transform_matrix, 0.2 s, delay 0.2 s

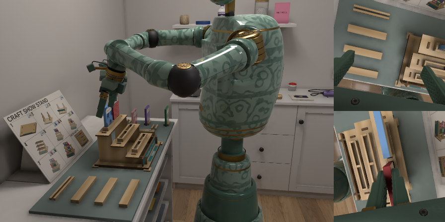R 523 -68 266, 9 30 -95, 96 -28 0, 10. L 531 186 299, 32 -9 -94, -26 -97 0, 108. Base. Camera 418 1273 636, -9 -95 -31, -99 10 -2
right matrix: 0.262 0.961 0.086 0.523 0.913 -0.276 0.300 -0.068 0.312 0.000 -0.950 0.266; gripper: 0.010
left matrix: 0.911 -0.261 0.319 0.531 -0.246 -0.965 -0.087 0.186 0.331 0.001 -0.944 0.299; gripper: 0.108
base: 0.000 0.000 0.000

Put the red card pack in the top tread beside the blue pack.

right matrix: 0.262 0.961 0.087 0.524 0.913 -0.276 0.299 -0.067 0.312 0.001 -0.950 0.262; gripper: 0.000
left matrix: 0.911 -0.261 0.320 0.531 -0.247 -0.965 -0.087 0.186 0.331 0.001 -0.944 0.299
